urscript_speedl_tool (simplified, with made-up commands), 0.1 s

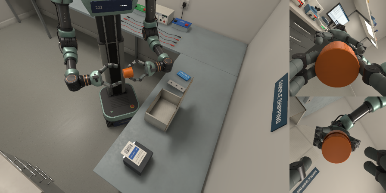R -109 634 607, 94 0 33, -28 -54 79, 78, tips 0 -48 146, 12 47 147, -12 47 147. L -33 639 635, -94 0 -33, -22 -76 61, 51, tips 0 34 145, 12 -33 146, -12 -33 146. Base. Camera 882, 6 81 59, 100 -7 0

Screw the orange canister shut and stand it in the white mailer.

right: speedl(in_tool([0.010, -0.009, 0.074, 0.00, 0.00, 0.00]), a=5)
right: rq_move(113)
right: set_thumb([0.000, 0.000, 0.000])
right: set_index([0.000, -0.019, 0.000])
right: set_middle([0.000, -0.019, 0.000])
left: speedl(in_tool([0.000, 0.000, 0.000, 0.00, 0.00, 0.00]), a=5)
left: rq_move(182)
left: set_thumb([0.000, 0.000, 0.000])
left: set_index([0.000, 0.000, 0.000])
left: set_middle([0.000, 0.000, 0.000])
set_base([0.000, 0.000, 0.00])
